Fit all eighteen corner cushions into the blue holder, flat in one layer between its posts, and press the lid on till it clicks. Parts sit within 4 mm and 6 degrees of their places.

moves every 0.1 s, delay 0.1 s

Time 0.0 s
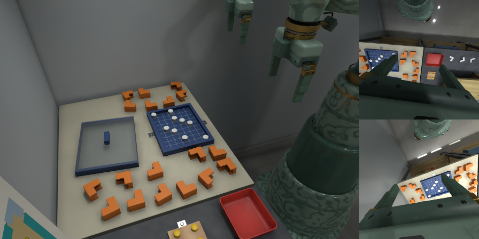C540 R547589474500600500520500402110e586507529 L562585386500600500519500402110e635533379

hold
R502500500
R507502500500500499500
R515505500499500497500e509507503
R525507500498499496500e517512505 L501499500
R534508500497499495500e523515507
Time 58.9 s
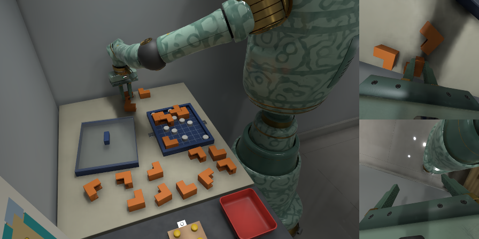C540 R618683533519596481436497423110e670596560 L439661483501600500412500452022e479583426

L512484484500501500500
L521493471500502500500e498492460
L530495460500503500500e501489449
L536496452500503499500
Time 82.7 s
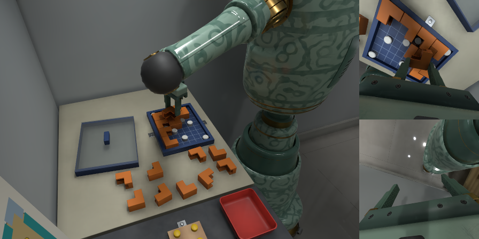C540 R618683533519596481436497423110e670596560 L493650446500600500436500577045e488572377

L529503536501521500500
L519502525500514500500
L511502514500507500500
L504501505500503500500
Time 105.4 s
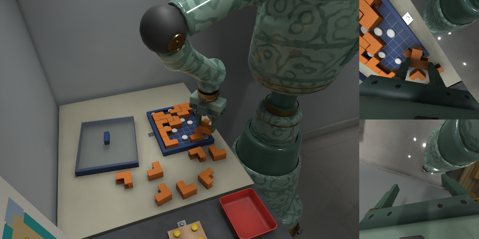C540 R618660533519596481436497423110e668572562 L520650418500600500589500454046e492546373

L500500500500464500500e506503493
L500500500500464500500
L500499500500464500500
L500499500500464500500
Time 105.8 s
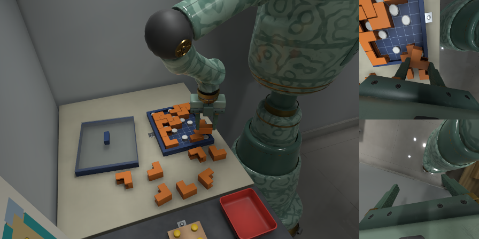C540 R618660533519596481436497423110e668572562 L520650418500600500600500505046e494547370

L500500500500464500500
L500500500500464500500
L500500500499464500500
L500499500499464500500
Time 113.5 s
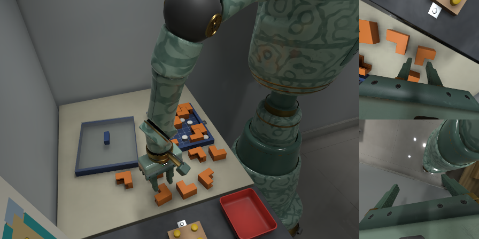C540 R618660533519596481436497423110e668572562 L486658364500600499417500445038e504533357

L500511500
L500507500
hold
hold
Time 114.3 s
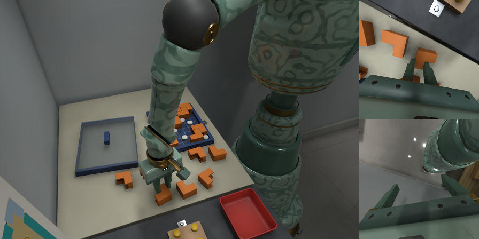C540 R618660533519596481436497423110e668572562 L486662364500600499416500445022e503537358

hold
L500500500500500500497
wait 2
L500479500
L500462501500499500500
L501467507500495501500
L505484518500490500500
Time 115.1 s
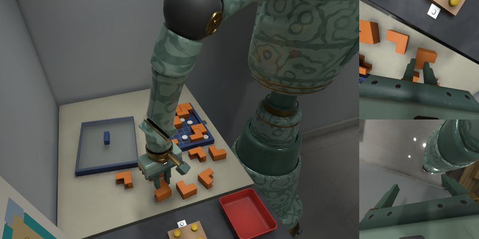C540 R618660533519596481436497423110e668572562 L486655364500600499417499445022e505530356

L508494533501480499500
L511495545500472499500
L514496554500466500500
L514497557500464500500
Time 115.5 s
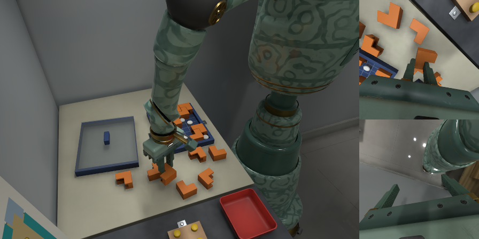C540 R618660533519596481436497423110e668572562 L489650376500600500434500425022e505527355

L515499557500463500500
L515500557500463500500
L514501558500463500500
L514502556500465499500e485530521
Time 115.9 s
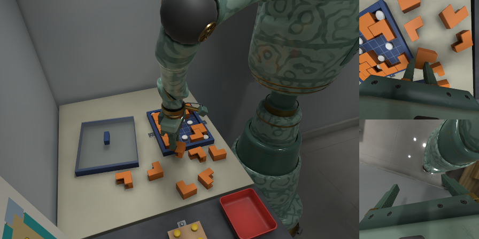C540 R618660533519596481436497423110e668572562 L494649400499600499480499402022e502535359

L513504550501468499500
L510504542501473500500
L508504527500482500500
L505503515500490500500
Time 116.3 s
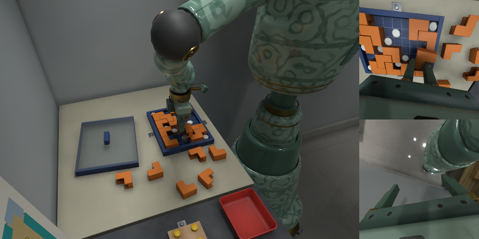C540 R618660533519596481436497423110e668572562 L499651421500600500525500403022e497547367

L502502507
hold
L500500500500499500500
hold
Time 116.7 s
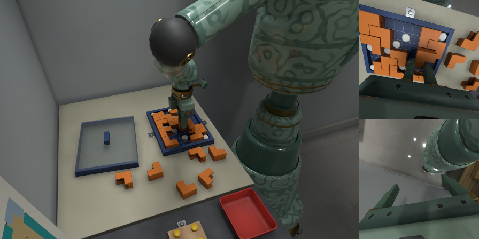C540 R618660533519596481436497423110e668572562 L500652426500600500534500406022e496551370

hold
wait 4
L500499499
hold
hold
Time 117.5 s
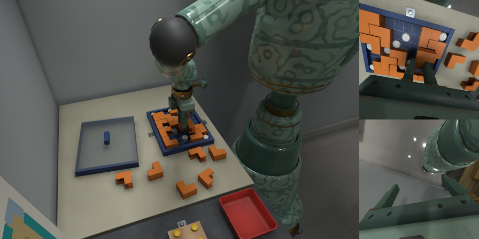C540 R618660533519596481436497423110e668572562 L500652425500600500535500406022e496551370

hold
L500501499
L500503499
L500509499
L500516500
L500518501
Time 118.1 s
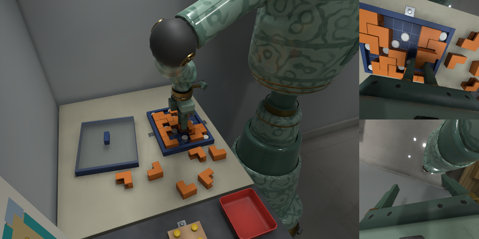C540 R618660533519596481436497423110e668572562 L500654425500600499535500406022e496551370

L500515500
L501509500
L500503500500500500509
L500500500
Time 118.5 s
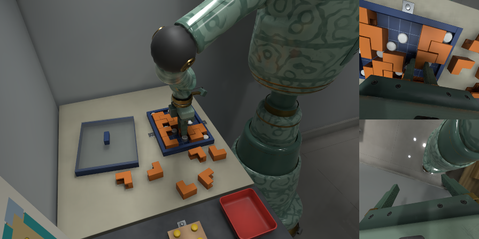C540 R618660533519596481436497423110e668572562 L500660425500600499535500406022e496555372

hold
hold
hold
hold
L500485500
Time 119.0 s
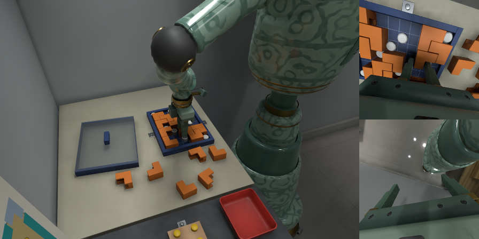C540 R618660533519596481436497423110e668572562 L500660425500600500535500406031e496555372

L499472499500500500531
L494477493
L489490485500501500500
L478497473
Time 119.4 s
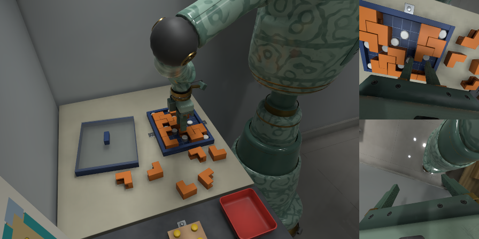C540 R618660533519596481436497423110e668572562 L499652423500600500534500406031e496550369

L469499462500502500500
L463501454500502500500
L461502452500502500500
L461503452500502500500
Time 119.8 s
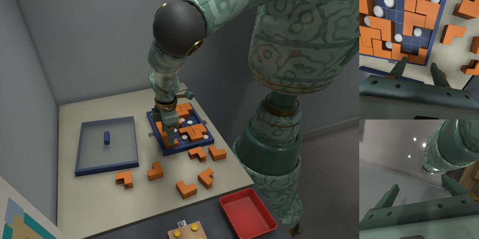C540 R618660533519596481436497423110e668572562 L486652407500600500532500405062e499542363

L461504452500502500500
L461506451500502501500
L461507452500502501500
L465508457499502500500
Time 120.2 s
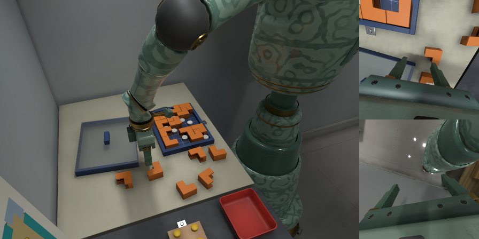C540 R618660533519596481436497423110e668572562 L470654387500600500530500405062e500538361

L472507464499502500500
L482506476
L489504487500501501500
L496502495
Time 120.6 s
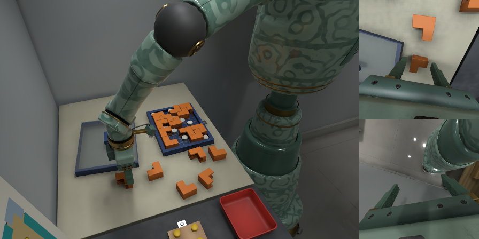C540 R618660533519596481436497423110e668572562 L459657374501600500528500404062e499542363

hold
hold
L500500500
hold
hold
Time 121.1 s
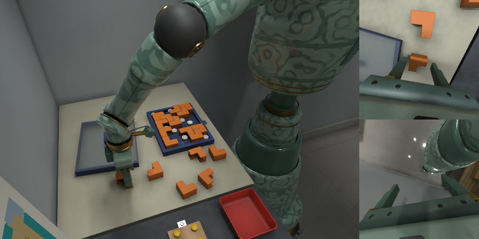C540 R618660533519596481436497423110e668572562 L458658373500600500528500404062e499543363

hold
L500503500
L500507500
L500511500
L500511500
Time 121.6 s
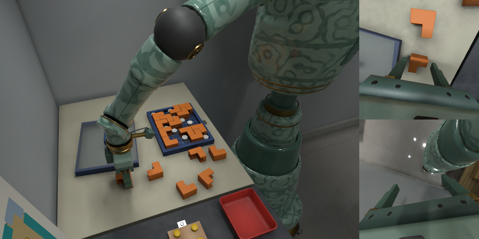C540 R618660533519596481436497423110e668572562 L458660373500600500528500404062e499544364

L500507500
L500503501500501500500
L500500500
L500499500500500500482
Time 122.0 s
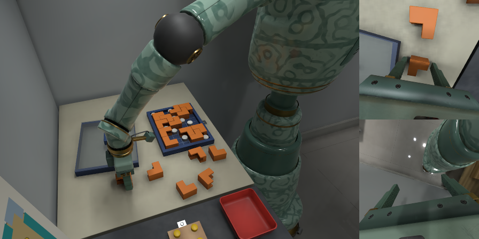C540 R618660533519596481436497423110e668572562 L458662373500600500527500404062e499547365

hold
hold
hold
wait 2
L500479500
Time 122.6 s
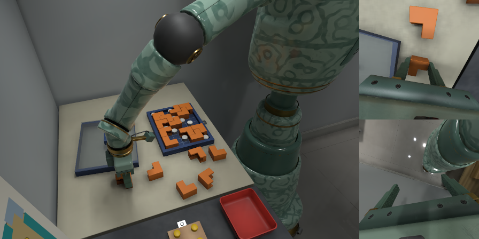C540 R618660533519596481436497423110e668572562 L458662373500600500527500404046e499547365

L501462501500501500500
L505467507500506500500
L513484517500512500500
L523493532500522500500
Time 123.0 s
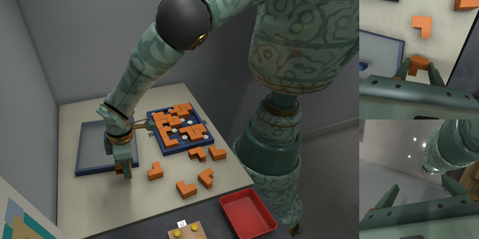C540 R618660533519596481436497423110e668572562 L460651375500600499522499402046e500538361

L532495544500532500500
L538496551500538500500
L541497554500539499500
L541499555501539499500
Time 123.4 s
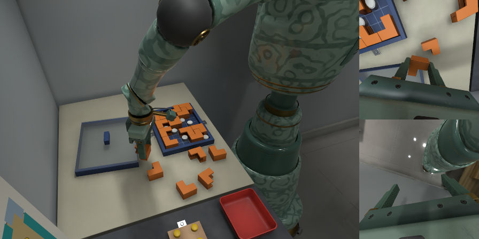C540 R618660533519596481436497423110e668572562 L473649393499600499476499403046e501536360

L540500554501540499500
L541502554500540500500e489521516
L540503554500539500500
L535503549501535500500
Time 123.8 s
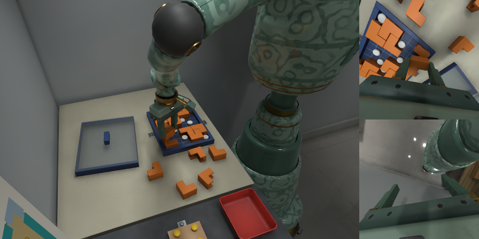C540 R618660533519596481436497423110e668572562 L488650413500600499431499427046e498543364

L530504539501529499500
L520504526500519499500
L512503515500510500500
L505502506500504500500
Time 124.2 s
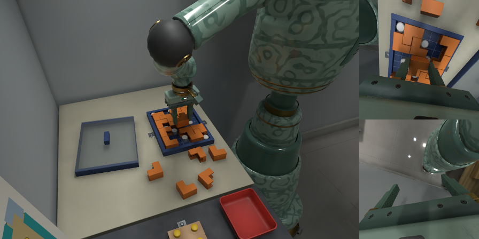C540 R618660533519596481436497423110e668572562 L500651431500600500407500463046e494552372

hold
hold
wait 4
L501501500
L501503501
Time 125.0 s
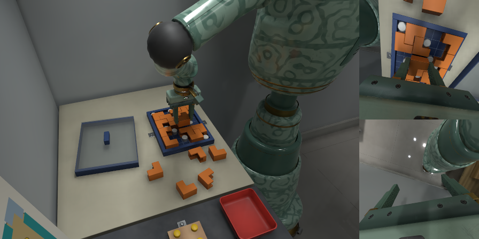C540 R618660533519596481436497423110e668572562 L501652432500600500406500465046e494554374

L501510501
L500516500
L500518499
L500515500
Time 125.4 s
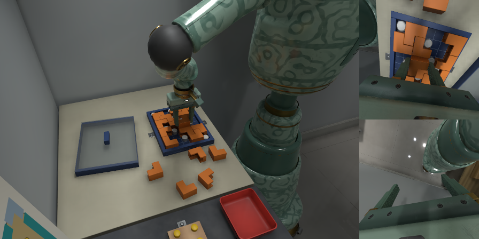C540 R618660533519596481436497423110e668572562 L501655432500600500406500465046e494556375

L500509500
L501503500500500500509
hold
hold
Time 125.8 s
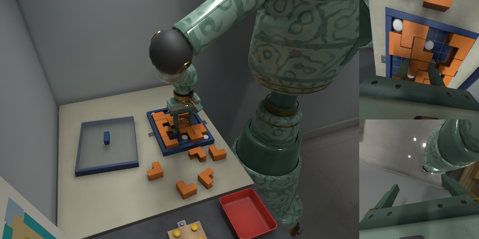C540 R618660533519596481436497423110e668572562 L501660432500600500406500465047e494559376

L500500500
hold
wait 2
L500485500
L499472498500500500483
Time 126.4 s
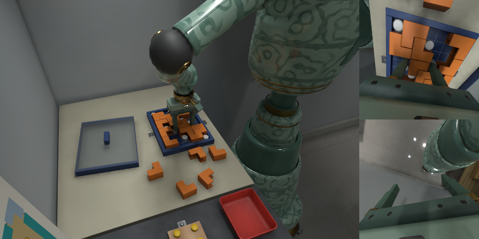C540 R618660533519596481436497423110e668572562 L501660432500600500406500465055e494559376

L496476492
L492489484
L486497471500499500500
L480500458
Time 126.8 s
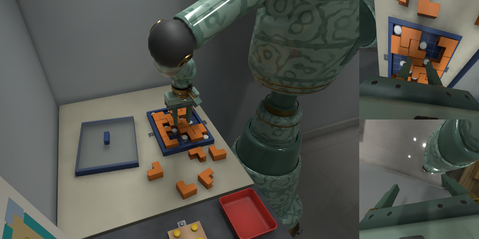C540 R618660533519596481436497423110e668572562 L499652427500600500406500465038e495552372

L476502450500499500500
L474503447500498500500
L474506446
L474507447500498501500
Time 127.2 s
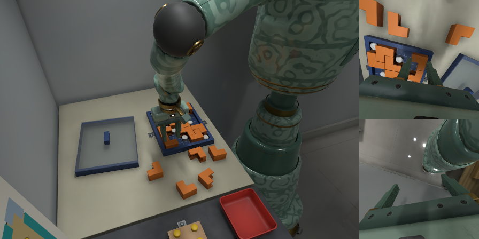C540 R618660533519596481436497423110e668572562 L489653406500600500407500463038e499542363

L477508453
L481508461
L487507474500499500500
L493505485
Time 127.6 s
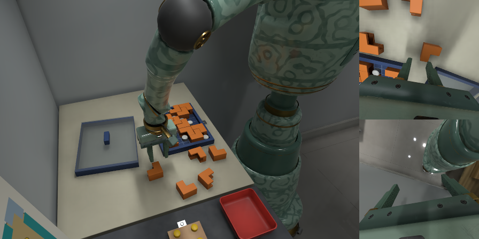C540 R618660533519596481436497423110e668572562 L480657388500600500408499461038e501538360

L497503494
hold
hold
hold
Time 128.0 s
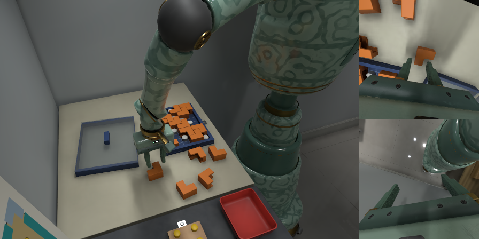C540 R618660533519596481436497423110e668572562 L479658385500600500408500461038e501538360

hold
L500503500
L501506500
L501510500
L500511500
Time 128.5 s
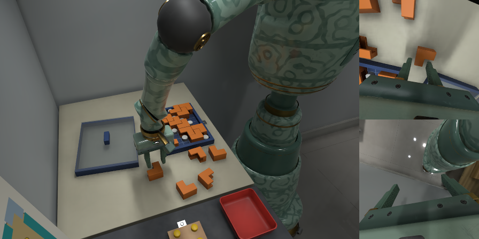C540 R618660533519596481436497423110e668572562 L479659386500600500408500461038e501539360

L500508500
hold
hold
L500499500500500500482
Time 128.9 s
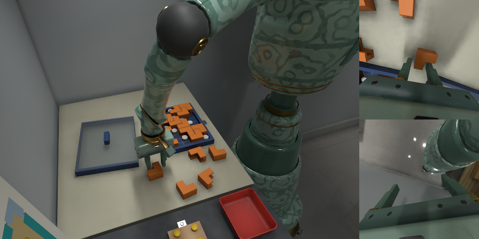C540 R618660533519596481436497423110e668572562 L479662385500600500408500461038e500542361

hold
hold
hold
hold
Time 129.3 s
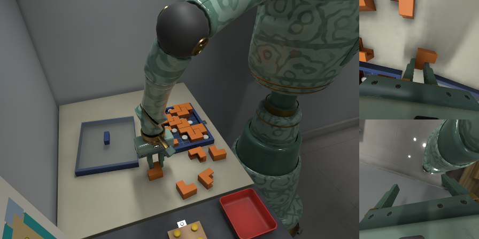C540 R618660533519596481436497423110e668572562 L479662385500600500408499461022e500542361

L501500500500500500497
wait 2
L500499500
L500496500
L499479500
L500464502
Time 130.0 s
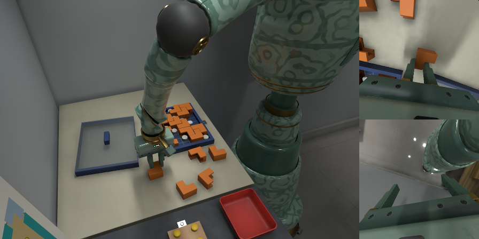C540 R618660533519596481436497423110e668572562 L479662386500600500408500461022e500541361

L505469508
L511484516
L518494530500501500500
L525496542
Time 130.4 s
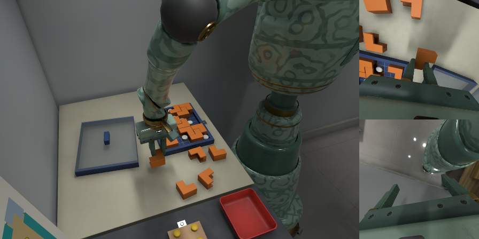C540 R618660533519596481436497423110e668572562 L482651390499600500408499461022e503533358

L531496550500501500500
L532497552500501500500
L533499553500502499500e488526518
L533500553e486529523
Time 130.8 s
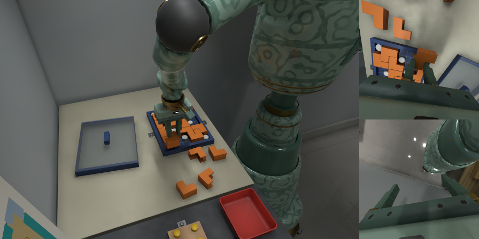C540 R618660533519596481436497423110e668572562 L494649411499600499407499463022e500539361

L532501553e487533528
L532503551500501500500e489536531
L529504546e491534532
L524504538501501500500
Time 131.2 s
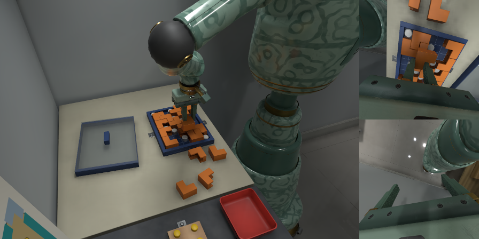C540 R618660533519596481436497423110e668572562 L507650433499600499407499464022e495553372

L516504526
L510503515
hold
L501500501
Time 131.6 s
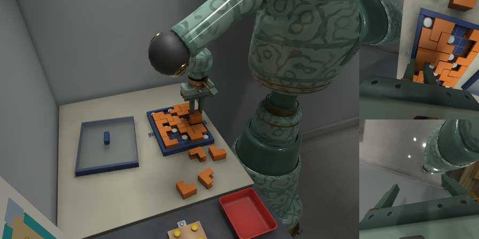C540 R618660533519596481436497423110e668572562 L513652442499600500406499465022e493562381

hold
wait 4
L500501500500501500500
L500503501
L500510501
